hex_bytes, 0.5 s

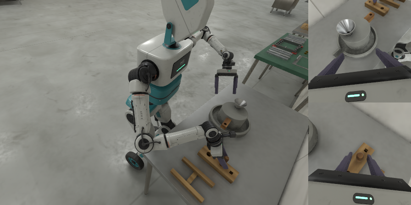R 445 772 386, 56 81 -17, -28 0 -96, 60. L 580 696 873, 5 79 -61, -100 0 -9, 128. Base. Camera 1599, 6 69 72, 100 -8 0

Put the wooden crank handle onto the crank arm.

7EC7FF8907F87FE80C889800800800800800800004800800800
